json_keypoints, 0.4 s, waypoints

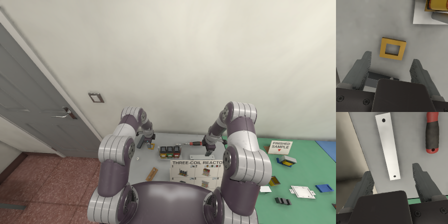R 416 -244 135, 0 0 -100, 100 8 0, 72. L 482 178 68, 0 0 -100, -100 9 0, 72. Base. Camera 24 5 905, 70 5 -71, 6 -100 0
{"right": {"points": [416.0, -244.4, 255.0, 370.5, -248.0, 134.9, 462.0, -240.9, 135.1]}, "left": {"points": [481.9, 178.4, 188.4, 436.2, 182.4, 68.3, 527.7, 174.0, 68.4]}, "base": [0.0, 0.0, 0.000]}

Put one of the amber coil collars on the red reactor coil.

{"right": {"points": [415.9, -244.5, 255.1, 370.4, -248.0, 135.0, 461.9, -240.9, 135.2]}, "left": {"points": [481.0, 178.1, 134.1, 435.3, 182.0, 14.1, 526.8, 173.7, 14.2]}}
